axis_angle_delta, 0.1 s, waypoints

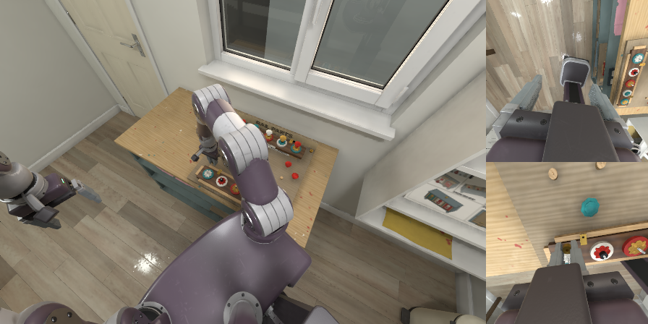R 468 -279 95, 0 0 -100, -95 -31 0, 17. L 415 177 395, 0 0 -100, 0 -100 0, 94. Base. Head -43 57. Camera -6 -47 880, 40 -37 -84, -68 -73 0

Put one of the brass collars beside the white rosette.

right position: 0.2 0.5 -0.1; rotation: 0.41 -0.02 -0.91 0.7; gripper: 1.1
left position: 0.0 -0.1 0.0; rotation: -0.54 -0.84 0.08 0.1
base: 0.0 0.0 0.1
head: 0.4 -0.1
